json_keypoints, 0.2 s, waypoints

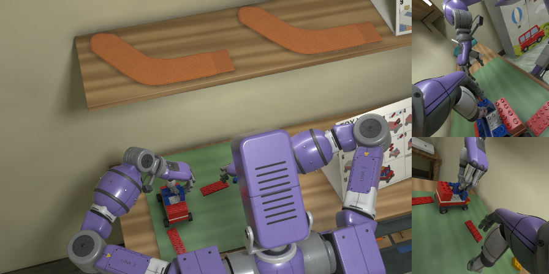R 449 -28 892, 0 0 -100, 81 58 0, 75, tips 15 2 124, 24 91 125, 6 92 125, -10 40 66. L 467 150 923, -1 -4 -100, 1 100 -4, 11, tips 15 -33 124, 24 -60 125, 7 -59 125, -10 -42 56. Base. Camera -371 313 2361, 57 -16 -81, -28 -96 0
{"right": {"points": [449.5, -27.4, 1012.4, 410.5, -55.0, 892.6, 487.7, -0.1, 892.3], "thumb": [14.8, 1.6, 124.2], "index": [23.6, 90.9, 125.1], "middle": [6.3, 91.8, 125.0], "ring": [-9.8, 40.1, 65.9]}, "left": {"points": [468.4, 154.6, 1043.1, 467.6, 165.8, 922.6, 467.2, 134.8, 923.7], "thumb": [15.4, -33.3, 123.8], "index": [24.0, -59.5, 125.1], "middle": [6.9, -59.2, 125.0], "ring": [-10.0, -42.4, 56.3]}, "base": [0.0, 0.0, 0.000]}

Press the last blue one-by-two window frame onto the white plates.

{"right": {"points": [449.5, -27.3, 1012.8, 410.5, -55.0, 892.9, 487.8, 0.0, 892.6], "thumb": [14.8, 1.6, 124.3], "middle": [6.3, 92.1, 124.8], "ring": [-9.8, 40.3, 65.2]}, "left": {"points": [466.8, 155.1, 1028.1, 466.6, 160.2, 907.8, 466.4, 140.2, 908.6], "thumb": [16.2, -46.7, 119.4], "index": [22.9, -53.6, 123.1], "middle": [6.3, -52.4, 122.0], "ring": [-10.0, -42.5, 56.2]}}
